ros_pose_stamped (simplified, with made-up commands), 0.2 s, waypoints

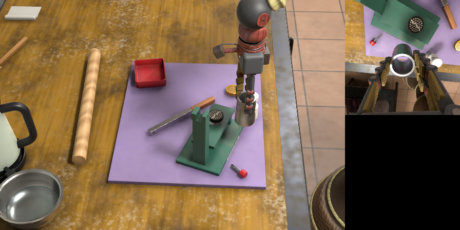R 573 376 189, 1 0 -100, 22 -98 0, 48. Camera 576 1534 1224, 12 -72 -69, -99 -14 -3
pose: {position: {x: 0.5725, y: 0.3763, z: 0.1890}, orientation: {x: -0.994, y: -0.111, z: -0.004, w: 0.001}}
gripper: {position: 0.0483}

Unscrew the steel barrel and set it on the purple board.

pose: {position: {x: 0.5525, y: 0.3825, z: 0.1423}, orientation: {x: -0.994, y: -0.106, z: 0.001, w: 0.001}}
gripper: {position: 0.0375}
